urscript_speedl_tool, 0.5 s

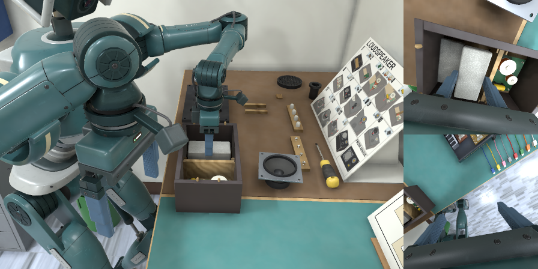R -99 347 351, 0 100 0, -38 0 -93, 110. L 20 565 766, -1 100 -1, -2 -1 -100, 54. Base. Camera 656, 0 57 82, 100 0 0

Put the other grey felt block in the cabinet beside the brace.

speedl(in_tool([0.000, 0.000, 0.000, 0.00, 0.00, 0.00]), a=5) # right
rq_move(0) # right
speedl(in_tool([0.000, 0.000, 0.015, 0.00, 0.00, 0.00]), a=5) # left
rq_move(152) # left
set_base([0.000, 0.000, 0.000])
